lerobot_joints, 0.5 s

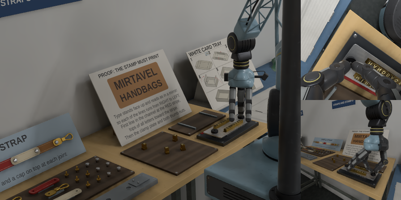R joints 57 37 23 108 -22 39 -148, 547 -399 56, 0 0 -100, -59 81 0, 0, tips 0 -13 176, 30 126 155, 0 11 178, -30 126 155. Torso joints 508. Base. Camera -606 1072 809, 71 -61 -35, -67 -74 -6
{"j1.pos": 57.1, "j2.pos": 36.9, "j3.pos": 22.9, "j4.pos": 108.4, "j5.pos": -21.6, "j6.pos": 39.2, "j7.pos": -147.5, "grip.pos": 0, "thumb_x.pos": 0.0, "thumb_y.pos": -12.6, "thumb_z.pos": 175.8, "index_x.pos": 30.3, "index_y.pos": 126.3, "index_z.pos": 155.4, "middle_x.pos": 0.0, "middle_y.pos": 10.9, "middle_z.pos": 178.5, "ring_x.pos": -30.3, "ring_y.pos": 126.0, "ring_z.pos": 155.2, "t1.pos": 507.9, "forward.pos": 0.0, "left.pos": 0.0, "turn_left.pos": 0.0}

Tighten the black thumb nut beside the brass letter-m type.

{"j1.pos": 56.6, "j2.pos": 37.3, "j3.pos": 22.3, "j4.pos": 108.8, "j5.pos": -21.8, "j6.pos": 37.8, "j7.pos": -146.3, "grip.pos": 0, "thumb_x.pos": 0.0, "thumb_y.pos": -12.5, "thumb_z.pos": 175.1, "index_x.pos": 30.3, "index_y.pos": 125.9, "index_z.pos": 155.8, "middle_x.pos": 0.0, "middle_y.pos": 10.6, "middle_z.pos": 178.4, "ring_x.pos": -30.3, "ring_y.pos": 126.0, "ring_z.pos": 155.1, "t1.pos": 507.8, "forward.pos": -0.1, "left.pos": 0.0, "turn_left.pos": 0.0}
